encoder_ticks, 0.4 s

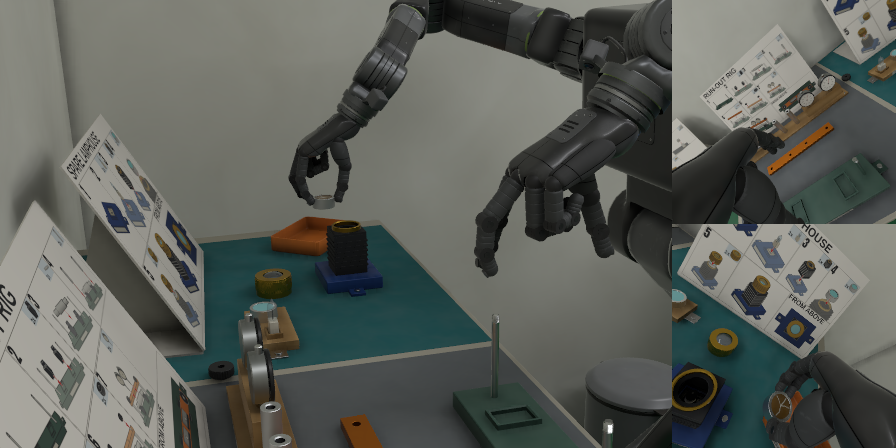R joints 117 48 -124 115 -121 60 -95, 499 -217 118, 0 0 -100, 99 -13 0, 32, tips 15 22 124, 24 69 125, 6 70 125, -10 41 57, -21 41 52. L joints 22 69 11 116 69 -93 20, 410 430 216, 0 0 -100, -100 0 0, 96, tips 15 12 123, 23 -106 124, 6 -106 125, -10 -40 66, -21 -39 60. Torso joints 302. Base. Camera 746 1104 471, -19 -94 -29, -98 21 -4
3374,2596,634,3353,675,2732,965,32,15,22,124,24,69,125,6,70,125,-10,41,57,-21,41,52,2301,2830,2176,3364,2832,990,2275,96,15,12,123,23,-106,124,6,-106,125,-10,-40,66,-21,-39,60,302,0,0,2048

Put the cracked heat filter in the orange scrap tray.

3295,2690,629,3294,603,2690,933,17,16,30,123,23,65,124,6,67,124,-10,43,56,-22,42,52,2304,2832,2175,3363,2834,989,2275,96,15,12,123,23,-106,124,6,-106,125,-10,-41,67,-21,-39,59,300,0,0,2048
